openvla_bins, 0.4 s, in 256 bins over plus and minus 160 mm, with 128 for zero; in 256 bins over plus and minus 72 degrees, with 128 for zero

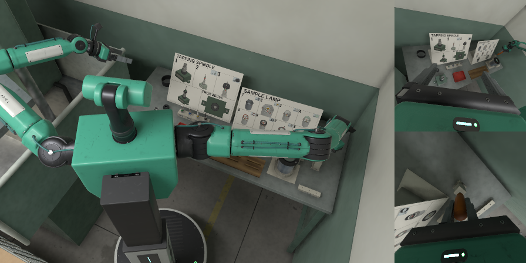R 629 98 1547, 1 61 79, 45 70 -55, 25. L -328 -336 1406, 76 9 64, 53 49 -69, 110. Base. Camera 2283, -1 -59 -81

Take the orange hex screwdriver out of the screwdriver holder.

124 102 93 128 128 128 0 128 128 128 128 128 128 255 128 128 128
